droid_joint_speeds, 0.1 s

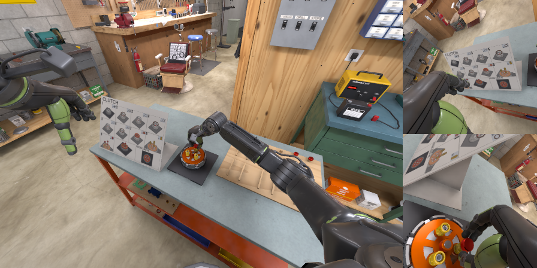R joints 51 23 -48 77 46 -65 5, 609 -107 115, 0 -1 -100, 85 52 0, 21, tips 15 30 124, 24 64 126, 7 67 125, -10 43 56, -22 42 51. L joints 103 53 -66 122 81 -101 65, 424 193 426, 0 -1 -100, -100 0 0, 96, tips 15 12 123, 21 -106 124, 4 -106 125, -13 -107 122, -28 -104 102. Torso joints 462. Base. Camera 105 -18 657, 72 -17 -67, -22 -97 0

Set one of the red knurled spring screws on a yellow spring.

[0.53, -0.05, -0.38, -0.93, 1.69, -0.13, -2.44, 0.79, 0.000, 0.000, 0.000, 0.000, 0.000, 0.000, 0.000, 0.000, 0.000, 0.000, 0.000, 0.000, 0.000, 0.000, 0.000, 0.03, -0.02, 0.01, -0.04, 0.03, -0.03, -0.01, 0.00, 0.000, 0.000, 0.000, 0.000, 0.000, 0.000, 0.000, 0.000, 0.000, 0.000, 0.000, 0.000, 0.000, 0.000, 0.000, -0.017, 0.000, 0.000, 0.00]
